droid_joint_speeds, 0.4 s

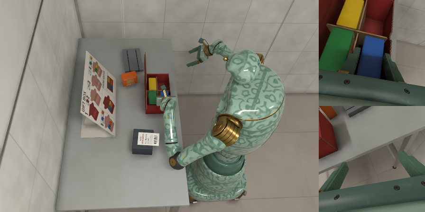R joints -3 36 18 138 72 -91 -150, 440 -330 954, 73 20 -65, 27 -96 1, 108. L joints 37 25 -41 120 73 -87 -159, 461 13 932, 34 -65 -67, -88 -47 1, 49. Torso joints 309. Base. Camera 125 994 2352, 20 -53 -83, -91 -42 5

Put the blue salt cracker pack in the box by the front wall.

[0.00, 0.00, 0.00, 0.00, 0.00, 0.00, 0.00, 0.02, 0.38, 0.06, -0.03, 0.17, 0.42, -0.49, 0.52, 0.71, -0.001, 0.000, 0.000, 0.000]
